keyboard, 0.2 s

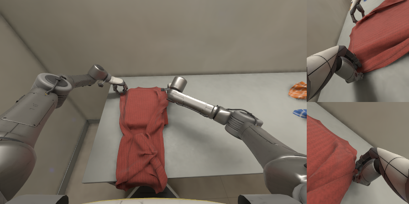R 122 619 598, 0 100 0, -1 0 100, 22, tips 15 32 134, 24 69 136, 6 71 135, -11 71 131. L -246 623 637, 0 100 0, -95 0 -32, 20, tips 16 -33 134, 25 -68 136, 6 -70 136, -11 -70 132. Base. Head 0 49. Camera 1445, 0 75 66, 100 0 0

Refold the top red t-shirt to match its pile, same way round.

R> s1 x7 thumb 1 2 0 index 0 -5 0 middle 0 -3 0 ring 0 -3 0 L> f1 w1 x10 thumb 1 -4 0 index 0 6 0 middle 0 4 0 ring 0 4 0
